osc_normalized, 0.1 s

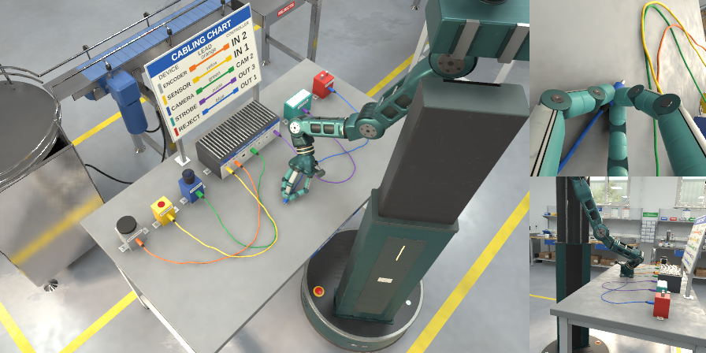R 17 361 18, -74 34 -58, 10 91 41, 2, tips 0 -12 151, 3 2 149, -10 6 151. Base. Camera -817 329 1311, 57 8 -82, 13 -99 0

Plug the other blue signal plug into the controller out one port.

[0.000, 0.000, 0.000, 0.000, 0.000, 0.000, 0.75, 0.000, 0.000, 0.000, 0.091, 0.050, 0.050, 0.000, 0.000, 0.000, 0.000, 0.000, 0.000]
